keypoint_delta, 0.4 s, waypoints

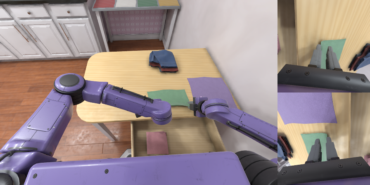R 301 596 287, -3 86 51, 4 51 -86, 18. L 80 593 275, -3 86 51, -5 -51 86, 18. Base. Head -3 58. Camera 1433, 0 85 53, 100 0 0

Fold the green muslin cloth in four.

R500410500500500501500500501 L500409500501501500501501500
